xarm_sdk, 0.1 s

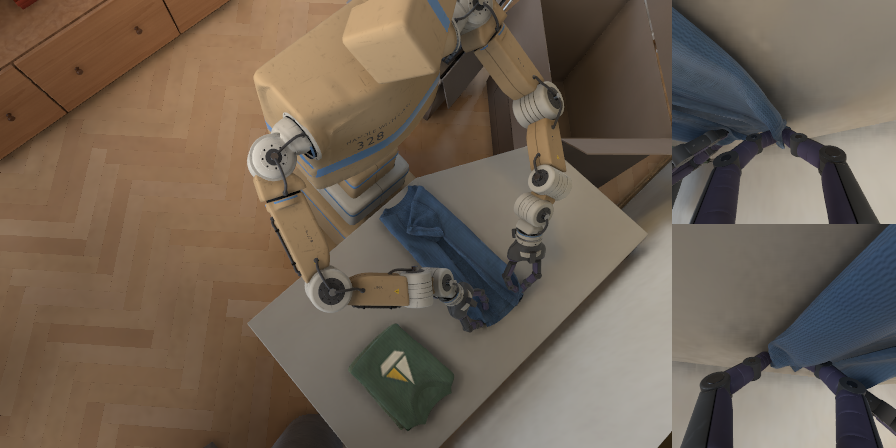R 586 -78 737, 63 31 -71, -44 90 0, 31, tips 0 -22 146, 0 25 146. L 601 48 754, 57 -40 -72, 58 82 0, 0, tips 0 3 145, 0 -13 145. Base. Camera 419 -417 1941, -22 17 -96, 65 76 -2
right.set_servo_cartesian([586.2, -78.5, 736.8, 179.7, 44.5, -153.8])
right.set_gripper_position(206)
right.move_thumb(0.0, -22.4, 145.9)
right.move_index(0.0, 24.8, 146.2)
left.set_servo_cartesian([600.8, 47.5, 754.0, 179.7, 44.0, 144.6])
left.set_gripper_position(0)
left.move_thumb(0.0, 3.4, 145.4)
left.move_index(0.0, -13.2, 145.1)
base.move(0.0, 0.0, 0.0)

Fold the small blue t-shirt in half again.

right.set_servo_cartesian([585.2, -78.2, 734.0, 180.3, 44.2, -153.5])
right.set_gripper_position(156)
right.move_thumb(0.0, -17.4, 145.9)
right.move_index(0.0, 20.8, 146.1)
left.set_servo_cartesian([601.0, 47.4, 753.9, 179.7, 43.9, 144.6])
left.move_thumb(0.0, -17.5, 132.7)
left.move_index(0.0, 16.9, 129.3)
base.move(0.1, 0.2, 0.0)
